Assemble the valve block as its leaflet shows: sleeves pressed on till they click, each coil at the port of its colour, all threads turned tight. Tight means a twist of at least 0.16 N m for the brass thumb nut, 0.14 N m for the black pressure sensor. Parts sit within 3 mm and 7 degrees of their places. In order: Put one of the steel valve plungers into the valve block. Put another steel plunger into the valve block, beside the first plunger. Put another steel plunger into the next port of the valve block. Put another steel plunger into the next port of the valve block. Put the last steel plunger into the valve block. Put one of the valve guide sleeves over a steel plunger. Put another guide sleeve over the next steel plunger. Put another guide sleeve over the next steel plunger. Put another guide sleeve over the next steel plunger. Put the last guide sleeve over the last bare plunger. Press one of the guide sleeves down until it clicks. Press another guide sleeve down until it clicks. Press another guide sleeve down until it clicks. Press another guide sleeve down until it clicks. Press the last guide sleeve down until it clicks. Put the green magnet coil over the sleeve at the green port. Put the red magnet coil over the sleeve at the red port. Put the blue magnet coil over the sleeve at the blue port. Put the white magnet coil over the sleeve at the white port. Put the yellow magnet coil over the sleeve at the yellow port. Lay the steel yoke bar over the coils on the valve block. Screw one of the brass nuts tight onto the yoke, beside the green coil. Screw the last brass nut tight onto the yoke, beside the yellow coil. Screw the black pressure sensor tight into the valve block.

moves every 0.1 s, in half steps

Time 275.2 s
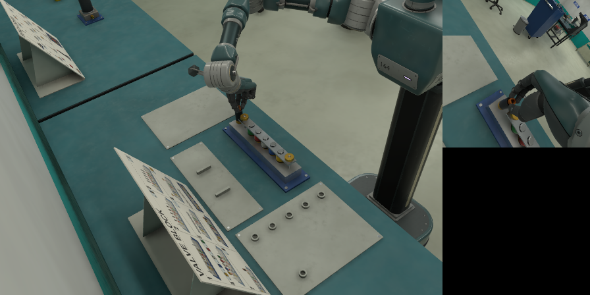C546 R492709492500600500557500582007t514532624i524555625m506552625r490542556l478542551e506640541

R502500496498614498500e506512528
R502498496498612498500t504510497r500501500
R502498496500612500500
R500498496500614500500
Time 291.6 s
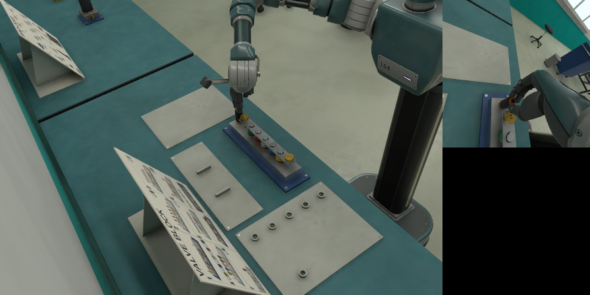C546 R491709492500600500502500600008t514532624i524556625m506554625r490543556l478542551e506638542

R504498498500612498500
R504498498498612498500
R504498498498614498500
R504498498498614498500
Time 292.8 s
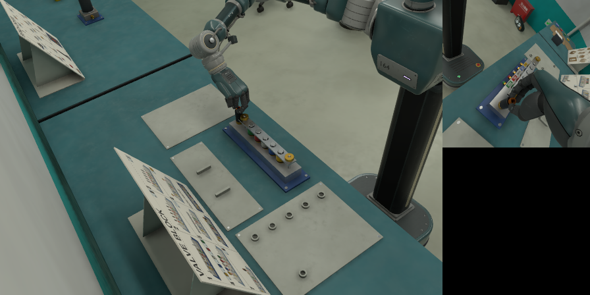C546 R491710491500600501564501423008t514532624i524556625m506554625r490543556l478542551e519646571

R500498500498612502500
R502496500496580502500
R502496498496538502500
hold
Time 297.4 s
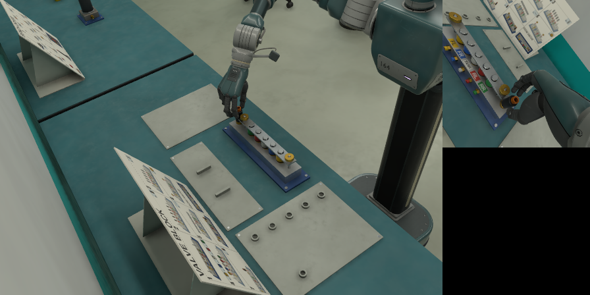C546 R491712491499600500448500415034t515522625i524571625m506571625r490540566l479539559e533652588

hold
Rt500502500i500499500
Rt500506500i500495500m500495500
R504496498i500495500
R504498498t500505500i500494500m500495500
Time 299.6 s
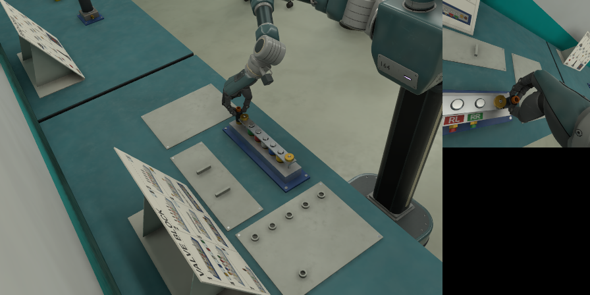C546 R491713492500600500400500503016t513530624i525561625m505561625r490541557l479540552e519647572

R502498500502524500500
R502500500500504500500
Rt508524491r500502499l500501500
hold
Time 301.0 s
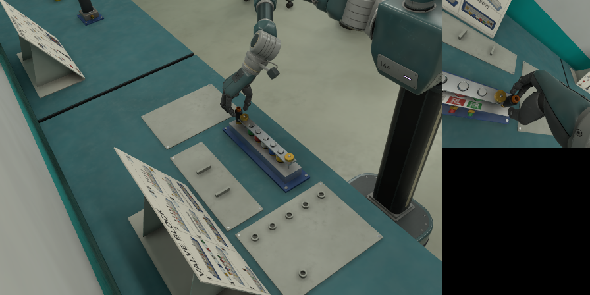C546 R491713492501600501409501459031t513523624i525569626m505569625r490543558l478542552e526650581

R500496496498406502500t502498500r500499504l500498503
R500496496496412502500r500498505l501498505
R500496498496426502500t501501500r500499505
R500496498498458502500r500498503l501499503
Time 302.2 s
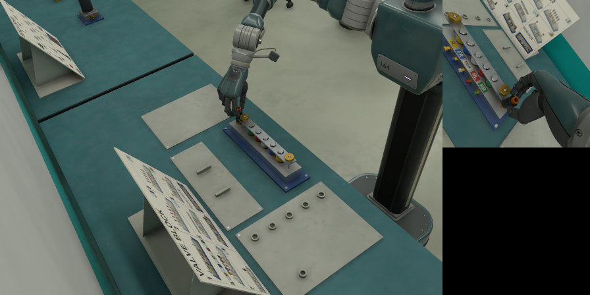C546 R491713491500600500447500415023t515526624i524564625m506564625r490540566l478539560e533653588

Ri500495500m500495500
Rt500501500i500498500m500495500
Rt500504499m500498499
Rt501514496i499494498m500495497r500500498l501500498
Rt502523492i498490496m499491495r500500497
Rt502524492i498489496m499489495r500500497l501500497
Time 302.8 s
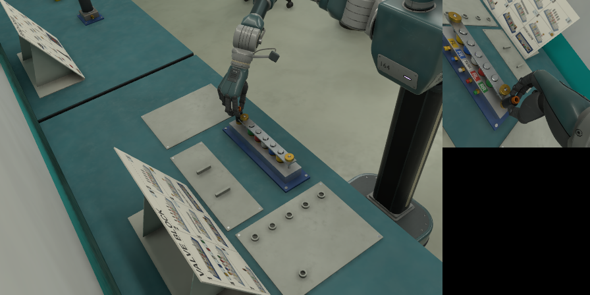C546 R491713491500600500447500415017t515529623i524562625m506561625r490540564l479539558e533653588

R502498498500504500500i498488496m500488495r500500497
R502500500502532500500r500500497l500500498
R502500500502560500500t502523492r500500497l500500498
R502500500500578500500t503523492m499488495r500500497l500500498
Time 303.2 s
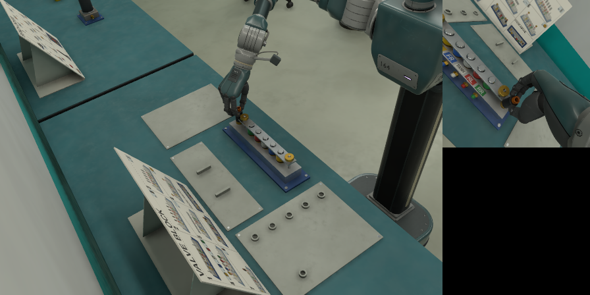C546 R491713491500600501431501428017t513530623i524561625m507562625r490540561l479539555e532653587

R502500502500588500500t506523492l500501498e466484464
R502500502500596500500t508523492i498490497m498487494r500501497l500501498
R502500502500604500500
R502500502502598500500t512523493m499486494l500501498
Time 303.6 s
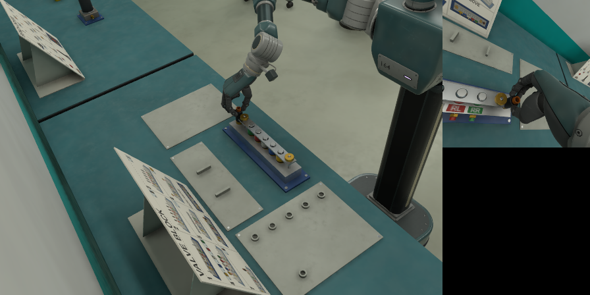C546 R491713491501600499401500486015t508531623i525559625m506562625r490541557l479540553e523649577

R502498502502562502500
Rt517523493r499501499l500501499
Rt520523492i497494497m499485493
Rt521523492i497493497r500502499
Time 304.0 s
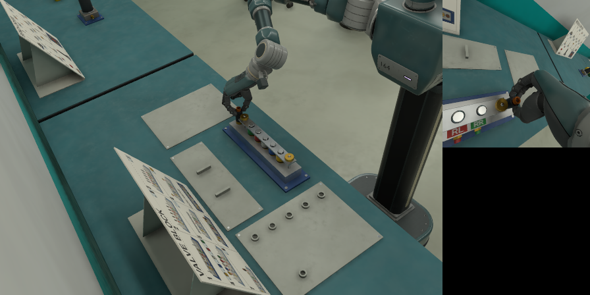C546 R491713491499600500401499512013t505532623i525558624m507563626r490542556l478542551e517648570

Rt515516496i498495498m499489495r500501500
R504498498500502498500t502505499i499496499m500499500r500499500
Rt496500499i500497499m500503501
Rt497499500i500498500m500504501
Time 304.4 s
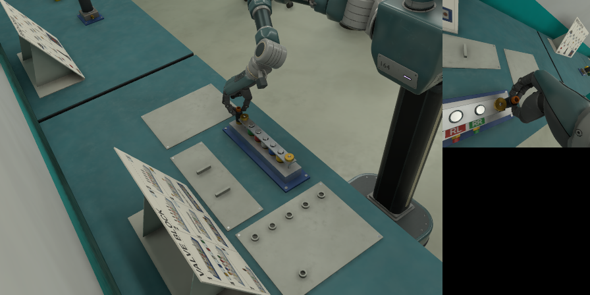C546 R491713492500600500401500513015t506531623i526561625m506562625r490541556l478542551e517648570

R504496500t499498499i500500499m500504500
R504488500t500497500i499501499m500503500
R504478500t502494501i500506500m500506500r500500502l500499501
R504466500t506490502i499513500m500509500l501498503
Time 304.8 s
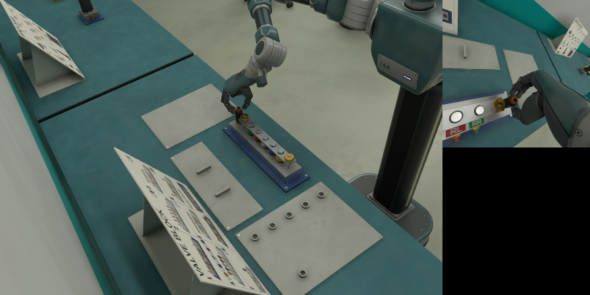C546 R491710492500600500401500513023t505527623i526563625m506567626r490541557l478541551e518647570

R504454500t507492501i498512500r500499506l501498505e508482508
R508440498t506495501i498506501r500499504l501499505
R514430496t504498500i499501500l500500503
R524428494r500500502l500500502
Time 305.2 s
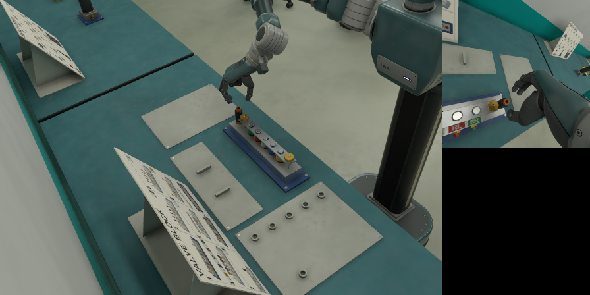C546 R492699492500600500401500513040t513519624i524574626m506574626r490540562l479539557e519643571

R532430492t502500500r500500502l500500502
R538436490r500500502
R536446492r500500502
R530464494r500500502l501500501
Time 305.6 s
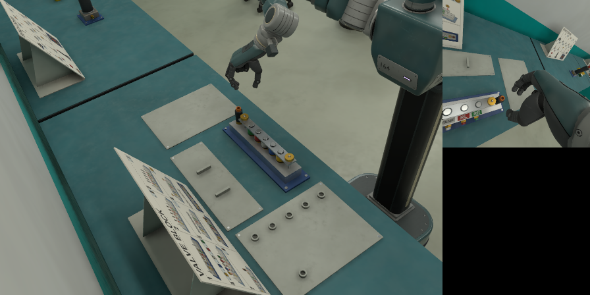C546 R499686490500600500401500513040t515519624i524574625m506574626r490540564l478539559e518639569

R522478496
hold
R504496498
hold
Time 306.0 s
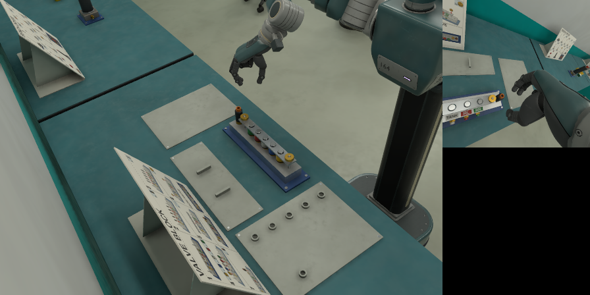C546 R501683490500600500401500513040t515519624i524574625m506574626r490540566l479539560e518637568

hold
hold
hold
hold
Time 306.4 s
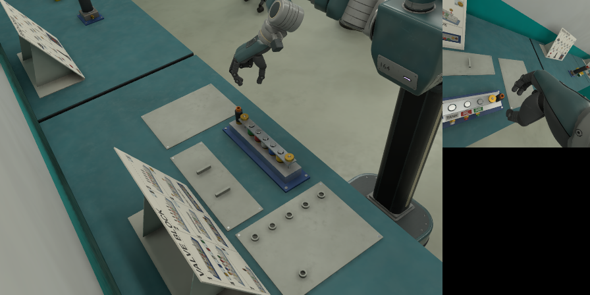C546 R501683489500600500401500513040t515519624i524574625m506574626r490540566l479539560e518637568

hold
hold
hold
hold
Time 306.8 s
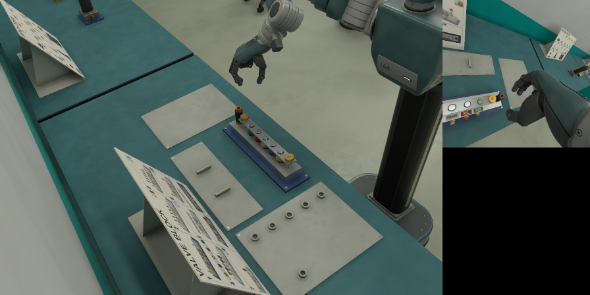C546 R501683489500600500401500513040t515519624i524574625m506574626r490540566l479539560e518637568

done
